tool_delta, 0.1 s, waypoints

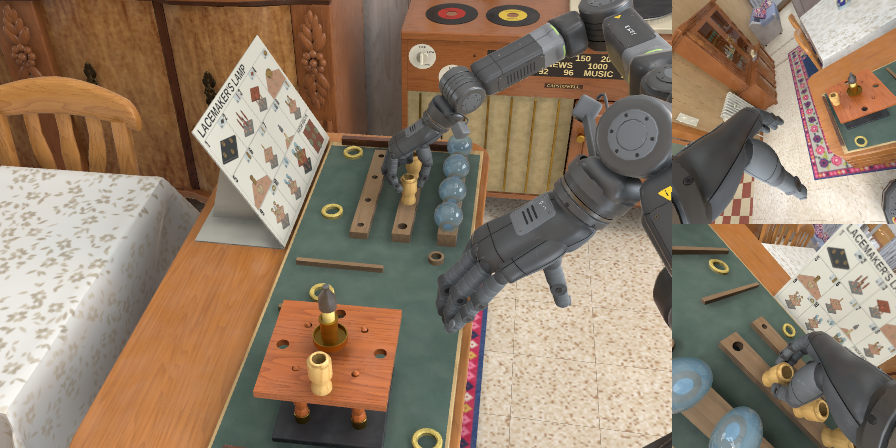R 94 914 1303, 0 100 0, -100 0 -5, 26, tips 15 25 124, 24 65 126, 6 66 125, -10 40 61, -21 39 55. L 141 561 581, 0 100 0, 100 0 4, 96, tips 15 12 123, 21 -106 124, 4 -106 125, -13 -107 122, -28 -104 102. Base. Camera 994, -4 61 79, 100 6 0

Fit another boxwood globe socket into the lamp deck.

R500501500500500500485t501511498i499493498m500496499r500501498l501500500 L500500500500500500500 B500500500
